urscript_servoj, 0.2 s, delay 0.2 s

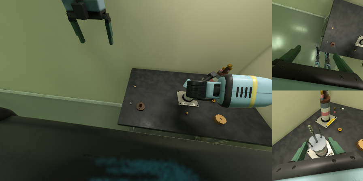R joints 108 45 -116 118 -146 91 120, 523 -300 136, 63 -47 -62, -60 -80 0, 70. L joints 142 36 -107 86 119 -98 48, 485 217 395, 0 0 -100, 0 -100 0, 110. Torso joints 488. Base. Camera 127 10 555, 61 8 -79, 13 -99 0
servoj([1.8863, 0.7810, -2.0187, 2.0515, -2.5508, 1.5968, 2.0868]) # right
rq_move(93) # right
servoj([2.4738, 0.6260, -1.8701, 1.5039, 2.0800, -1.7076, 0.8354]) # left
rq_move(0) # left
set_torso([0.488])
set_base([0.000, 0.000, 0.0000])

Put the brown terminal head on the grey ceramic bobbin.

servoj([1.8923, 0.6872, -1.9259, 2.1482, -2.3735, 1.7245, 2.1507]) # right
rq_move(150) # right
servoj([2.4704, 0.6251, -1.8714, 1.5016, 2.0792, -1.7062, 0.8333]) # left
set_base([0.000, 0.000, -0.0002])
